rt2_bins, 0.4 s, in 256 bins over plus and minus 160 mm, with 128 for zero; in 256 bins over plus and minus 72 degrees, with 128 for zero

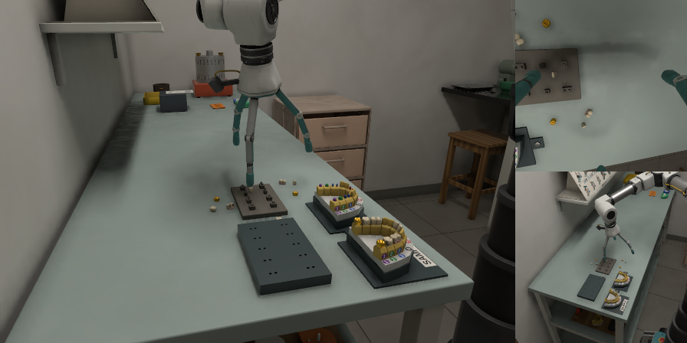R 474 -210 65, -10 -20 -97, -46 -86 22, 175, tips 0 -96 200, 84 48 200, -84 49 199. Base. Camera 606 518 311, -15 -92 -36, -99 16 -1

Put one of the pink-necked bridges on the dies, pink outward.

0 128 128 129 128 128 128 0 128 128 128 128 128 128 128 128 128 128 128 128
